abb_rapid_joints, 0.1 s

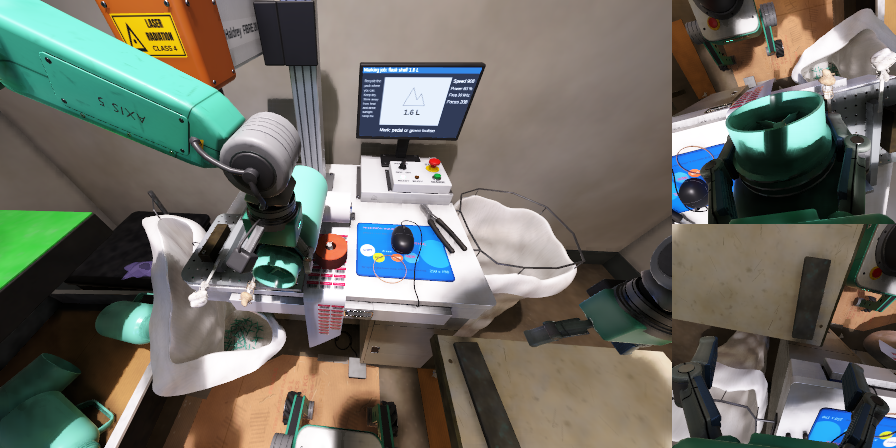R joints 151 8 -16 145 3 -5 -21, 280 -383 232, 0 0 -100, 0 100 0, 116. L joints 122 25 63 126 107 69 -90, 352 117 302, 0 10 -100, 0 100 10, 84. Torso joints 233. Base. Head 5 45. Camera 124 -8 641, 70 7 -71, 9 -100 -1
T_ROB_R: MoveAbsJ [151.1,8.1,-15.9,145.0,3.3,-4.8,-21.1], vmax, fine, tool0;
T_ROB_R: g_MoveTo 116.0;
T_ROB_L: MoveAbsJ [121.9,24.7,62.9,126.0,107.5,69.1,-89.9], vmax, fine, tool0;
T_ROB_L: g_MoveTo 83.5;
Set_torso [233.2];
Set_base [0.0,0.0,0.0];
Set_head [5.1,45.0];

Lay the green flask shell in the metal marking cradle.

T_ROB_R: MoveAbsJ [151.0,8.1,-16.0,145.0,3.3,-4.8,-21.1], vmax, fine, tool0;
T_ROB_L: MoveAbsJ [123.3,29.7,58.5,127.5,105.3,72.5,-94.1], vmax, fine, tool0;
T_ROB_L: g_MoveTo 74.5;
